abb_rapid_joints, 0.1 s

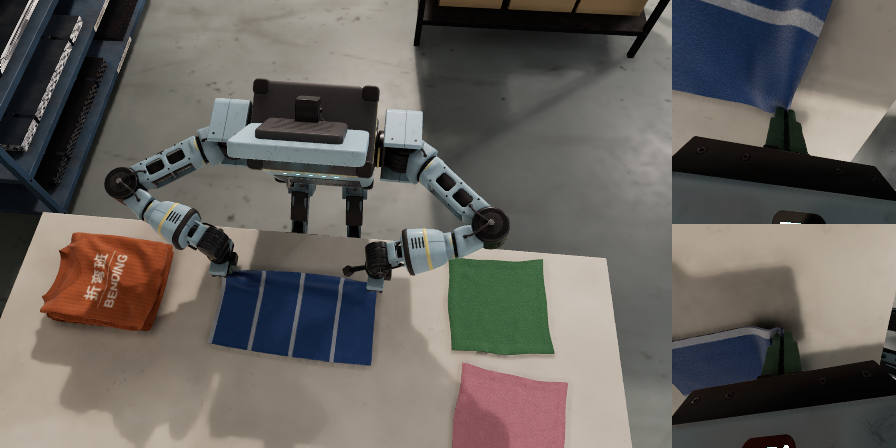R joints 108 63 -95 132 -100 84 -21, 366 -259 860, -2 0 -100, -100 0 2, 3. L joints 121 51 -108 131 82 -76 -10, 370 203 862, -1 -1 -100, -100 0 1, 4. Torso joints 407. Base. Camera 962 189 2418, -45 -7 -89, -11 99 -3
T_ROB_R: MoveAbsJ [108.0,63.1,-94.7,132.0,-99.9,83.7,-20.7], vmax, fine, tool0;
T_ROB_R: g_MoveTo 3.0;
T_ROB_L: MoveAbsJ [120.6,51.4,-108.5,131.3,82.1,-76.3,-9.7], vmax, fine, tool0;
T_ROB_L: g_MoveTo 3.8;
Set_torso [406.6];
Set_base [0.0,0.0,0.0];

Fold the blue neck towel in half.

T_ROB_R: MoveAbsJ [111.3,62.2,-94.9,129.6,-96.7,84.6,-22.3], vmax, fine, tool0;
T_ROB_R: g_MoveTo 0.0;
T_ROB_L: MoveAbsJ [122.5,50.6,-106.8,128.4,86.0,-77.7,-12.5], vmax, fine, tool0;
T_ROB_L: g_MoveTo 0.0;
Set_base [0.0,-0.1,0.0];
